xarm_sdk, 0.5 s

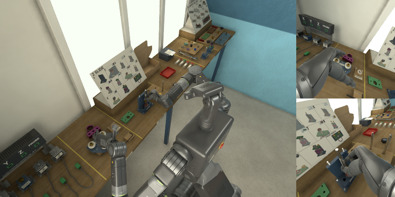R 515 -112 120, 67 38 -64, 50 -87 1, 1, tips 16 34 124, 16 56 126, 6 45 63, -10 43 56, -22 41 51. L 441 302 214, 49 -59 -64, -77 -64 0, 96, tips 15 12 123, 21 -106 124, 4 -106 125, -13 -107 122, -28 -104 102. Base. Camera -135 552 1145, 46 -48 -74, -74 -67 -2
right.set_servo_cartesian([515.5, -111.5, 119.9, 179.4, -50.1, 30.5])
right.set_gripper_position(9)
right.move_thumb(15.5, 34.4, 124.0)
right.move_index(16.0, 56.0, 125.5)
right.move_middle(6.3, 44.9, 62.6)
right.move_ring(-10.1, 43.4, 55.7)
right.move_little(-21.8, 41.4, 51.2)
left.set_servo_cartesian([440.5, 302.4, 214.1, 179.7, -50.0, -49.8])
left.set_gripper_position(850)
left.move_thumb(15.0, 12.0, 123.1)
left.move_index(21.1, -105.7, 124.2)
left.move_middle(4.0, -106.2, 125.3)
left.move_ring(-12.6, -106.9, 121.5)
left.move_little(-28.2, -104.4, 102.2)
base.move(0.0, 0.0, 0.0)

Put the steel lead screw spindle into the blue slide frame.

right.set_servo_cartesian([515.5, -111.8, 107.3, 178.6, -50.2, 31.1])
right.set_gripper_position(0)
right.move_thumb(18.0, 47.5, 119.9)
right.move_index(18.0, 42.7, 120.6)
right.move_middle(6.3, 44.8, 63.2)
right.move_ring(-10.3, 43.7, 55.4)
right.move_little(-21.4, 41.4, 51.2)
left.set_servo_cartesian([440.5, 302.5, 214.0, 179.7, -50.0, -49.9])
base.move(-0.2, 0.0, 0.0)
